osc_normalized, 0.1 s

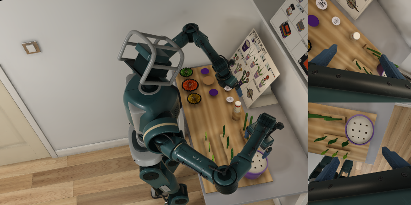R 449 -257 301, -5 10 -99, 36 -92 -11, 110. L 455 108 286, 35 -1 -94, 47 -86 19, 110. Base. Camera 5 -1004 1609, 2 65 -76, 98 -15 -10

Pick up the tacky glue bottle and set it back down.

[0.000, 0.000, 0.000, 0.000, 0.000, 0.000, -1.00, -0.033, 0.019, -0.005, 0.054, 0.030, 0.080, -1.00, 0.000, 0.000, 0.000]
